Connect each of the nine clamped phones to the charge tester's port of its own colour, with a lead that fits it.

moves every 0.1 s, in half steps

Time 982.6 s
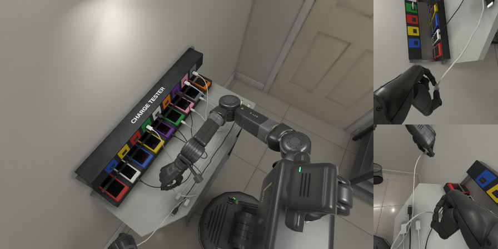C561 R480736301504597476407494463000t517538606i519553609m506545562r490543556l478542551e546712387 L435723247431571488517499401004t517467606i519440608m507455562r490457556l478458551e505687159

R453494417489470504500t501508496i501493495e442502444 L469474526501542502500
R450494420489470504500i502492495 L469476526501542502500
R444498427489468504500t502510495i502491494 L469474526500544500500
R438504439489468504500t502511495i502490493 L468476524500544500500
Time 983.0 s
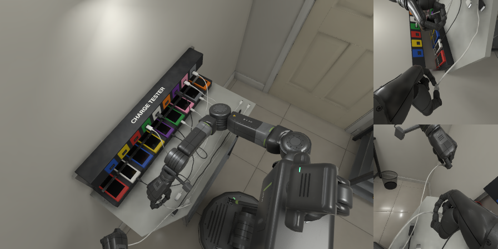C561 R470735286508595471417490445000t517538606i521553609m506545562r490543556l478542551e535712376 L428719252430571507489500401004t517467606i519440608m507455562r490457556l478458551e502685161

R428514460489470504500t502512494i501489492 L467474527500544500500
R419524482489472504500 L467476527500542500500
R415534507491474503500 L466474529500544500500t501493497i500508496
R418536521492478503500 L462476531500542500500t501494497i500507496l500500499
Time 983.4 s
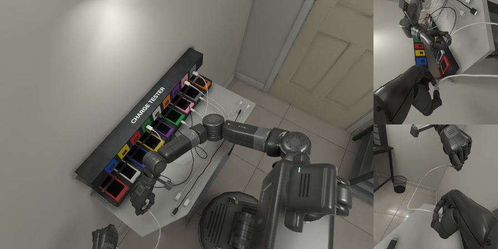C561 R455740283512593466429485432000t517539606i519553609m506545562r490543556l478542551e527714364 L421715257435571526463500407004t517467606i518440608m507455562r490457556l478458551e496686167

R430536529494482502500 L453478536501540502500t501496498i500506497
R440532528497486503500 L448482540501534502500
R456524524497492503500 L452490538501524502500e454498572
R471516519 L460496531t500495498
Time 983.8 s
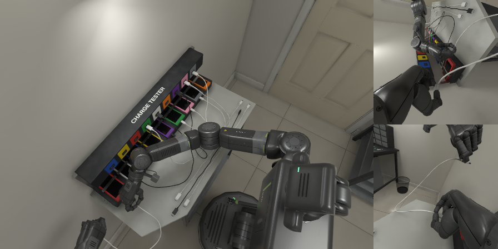C561 R444746287514592464435482427000t517539606i519553609m506545562r490543556l478542551e523714354 L412713265441571539445500417005t518467606i518440608m507455562r490457555l478458550e486687180

R488506513 L479498518
R498500505
L503496501
L502496499500500500500
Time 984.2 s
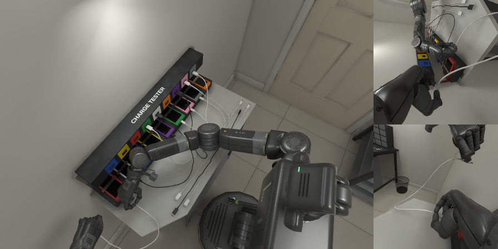C561 R443747288514592464435482427000t517539606i519553609m506545562r490543556l478542551e522714352 L410713266441570539445500417005t518467606i518440608m507455562r490457555l478458550e484686184

hold
hold
hold
hold
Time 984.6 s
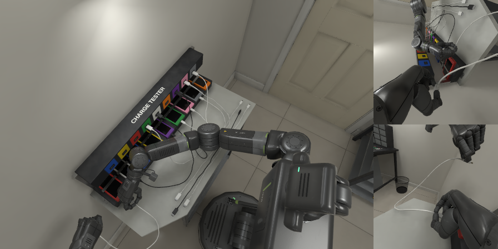C561 R443747288514592465435482427000t517539606i519553609m506545562r490543556l478542551e522714352 L410713266441571539444500417005t518467606i518440608m507455562r490457555l478458550e484686184

hold
R505496502 L507496502
R508496504
hold
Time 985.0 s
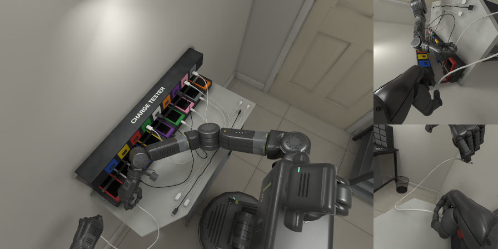C561 R443747288514592465435482427000t517539606i519553609m506545562r490543556l478542551e522714353 L410713266441571539445500417005t518467606i518440608m507455562r490457555l478458550e484686184

hold
hold
hold
R495500504504498505500
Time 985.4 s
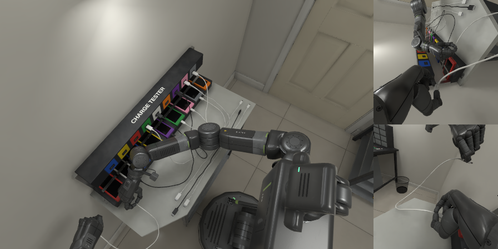C561 R443747289514593465435482427000t517539606i519553609m506545562r490543556l478542551e523714353 L410713266441571539445500417005t518467606i518440608m507455562r490456555l478458550e484686184

R486502509509498512500
R479504514512498517500
R480506516513498519500
R483506512511498517500
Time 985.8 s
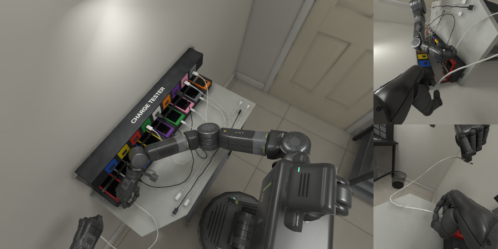C561 R439749291505596472438481424000t517539606i519553609m506545562r490543556l478542551e522713352 L410713266441571539445500417005t518467606i518440608m507455562r490457555l478458550e484686184

R487504511507500514500
R491502510505500509500
R493498509
R494498506
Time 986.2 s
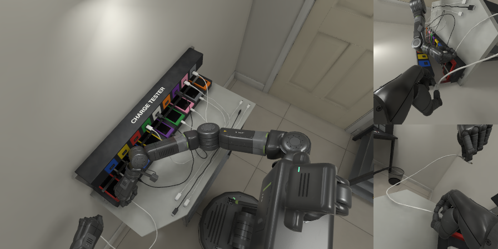C561 R436749293500597475439480423000t517539606i519553609m506545562r490543556l478542551e522713352 L410713266441571539445500417005t518467606i518440608m507455562r490456555l478458550e484686184

R494496506
hold
hold
hold
R499498504500502500500t502514491i503486490m500500501
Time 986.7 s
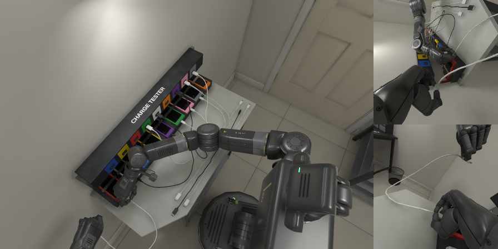C561 R436749293500597475439480423000t517539606i519553609m506545562r490543556l478542551e521712351 L410712266441571539445500417005t518467606i518440608m507455562r490457555l478458550e484686184

R498498505501504502500t504521486i505480484r500500501
Rt504524483i505478481
R496496508501506502500i505478481
R495496510501506502500r500500499
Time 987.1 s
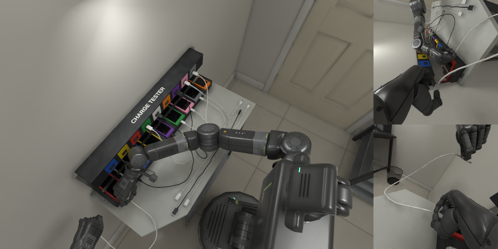C561 R435749293499597475438480424000t517539607i519553609m506545563r490543557l478542551e521713351 L410712266441571539445500417005t518467606i518440608m507455562r490457555l478458550e484686184

R495496510t504524482i505477480
R496496512501504502500
R495496510
R494496513
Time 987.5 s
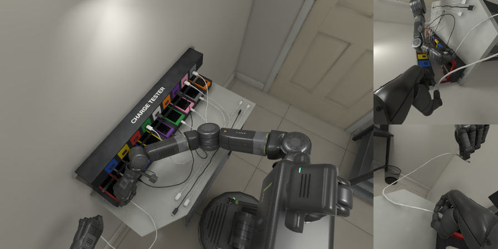C561 R435749293498597476436480426000t517539607i519553609m506545563r490543556l478542551e522713352 L410712266441571539445500417005t518467606i518440608m507455562r490457555l478458550e484686184

hold
hold
hold
R493494515t505526480i506476478
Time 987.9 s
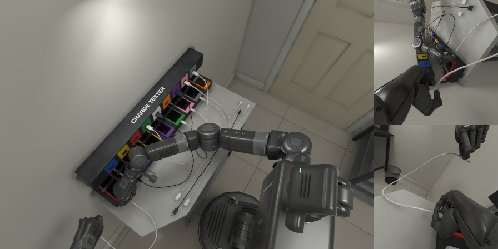C561 R435749293498597476436480426000t517539607i519553609m506545563r490543556l478542551e522713352 L410712266441571539445500417005t518467606i518440608m507455562r490457555l478458550e484686184

R490494519t505527479i506475477
R490494519
R490494519i506475476
R490494519501502502500
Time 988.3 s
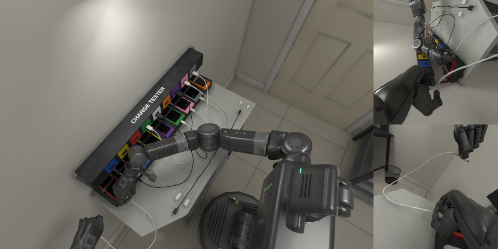C561 R434749294498597476437480425000t517539607i519553609m506545563r490543556l478542551e521712351 L410712266441570539445500417005t518467606i518440608m507455562r490457555l478458550e484686184

hold
hold
R496498508500502500500
R503498501500500500500t503519486i504482484m500499502r500499502l500499501
R504498499t501504495i500498494m500498507r500498507l501499503
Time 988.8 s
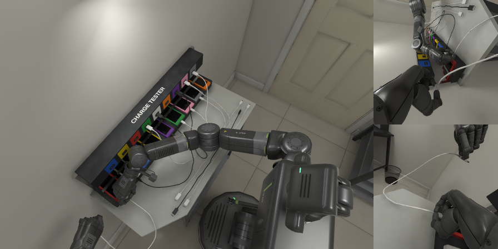C561 R435749294498597476437480425000t517539607i519553609m506545564r490542557l478541551e521712351 L410713266441571539444500417005t518467606i518440608m507455562r490457555l478458550e484686184

R506496498t500491499i498511498m500500508r500498506l501498507
R509480497t500489501i498513499m500499508l501499505e499488509
R516460492t500487503i498513501m500500505r500500502 L508494499
R538444482t500494501i499505501m500499503r500500502l500500502 L515494512
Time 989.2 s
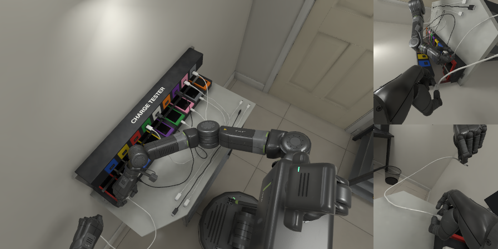C561 R435746293498597476437480425010t517530607i517565608m506544573r490541562l479540557e522711353 L410713266441571539444500417005t518467606i518440608m507455562r490456555l478458550e484686184

R560440472t500499500r500500502 L522496526
R581436466i500498500r500500502l500500502 L531496546
R590438474502500499500r500500502 L540496558498502501500
R597444499504498499500 L551494571
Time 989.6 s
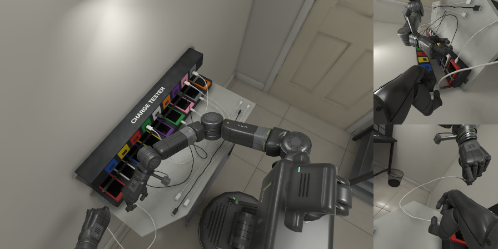C561 R451734287498597477437481425011t517528607i517565608m506543574r490541565l478540559e525710363 L416712275441571539444500417005t518467606i518440608m507455562r490456555l478458550e484686185

R596456529506496498500e536484572 L557494577e492488518
R588468562506496498500 L560494583e490486520
R581478583508496499500 L562496584500502500500e487484528
R574484594508496499500 L560496583e486486533
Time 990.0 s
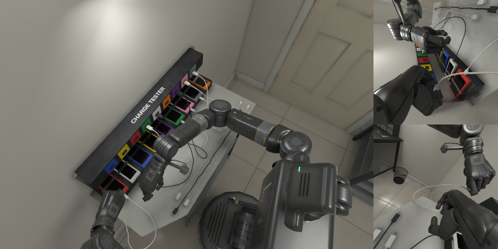C561 R467728299498598481438484423011t517528607i517565608m506543574r490541566l478540559e534707377 L427712290442571540443499418005t518467606i518440608m507455562r490456555l478458550e482684188

R571486596508496499500 L561496580e487482534
R571486596510494498500 L559494581
R571486596510494498500 L561494580500502500500
R571486596510496498500 L560496583
